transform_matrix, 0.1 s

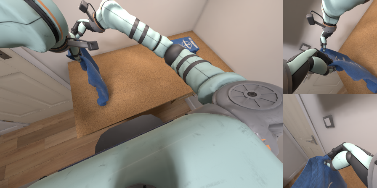R 556 89 1121, -24 83 -50, 97 23 -9, 0, tips 15 35 103, 19 47 105, 7 46 105. L 412 78 1140, 6 16 -98, -100 5 -5, 1, tips 14 -34 104, 19 -47 106, 3 -48 105. Base. Camera 93 -25 1397, 38 -19 -91, -38 -92 3
right matrix: -0.041 0.969 -0.243 0.556 0.502 0.230 0.834 0.089 0.864 -0.088 -0.496 1.121; gripper: 0.000; thumb: 0.015 0.035 0.103; index: 0.019 0.047 0.105; middle: 0.007 0.046 0.105
left matrix: -0.037 -0.998 0.058 0.412 -0.985 0.046 0.165 0.078 -0.167 -0.051 -0.985 1.140; gripper: 0.001; thumb: 0.014 -0.034 0.104; index: 0.019 -0.047 0.106; middle: 0.003 -0.048 0.105
base: 0.000 0.000 0.000

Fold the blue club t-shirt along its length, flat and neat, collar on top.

right matrix: -0.040 0.969 -0.242 0.556 0.500 0.229 0.835 0.106 0.865 -0.088 -0.494 1.121; thumb: 0.018 0.066 0.083; index: 0.016 0.024 0.092; middle: 0.005 0.035 0.098
left matrix: -0.036 -0.998 0.057 0.412 -0.985 0.045 0.168 0.096 -0.170 -0.050 -0.984 1.140; gripper: 0.000; thumb: 0.015 -0.051 0.097; index: 0.017 -0.034 0.100; middle: 0.004 -0.042 0.102
base: 0.000 -0.015 0.000
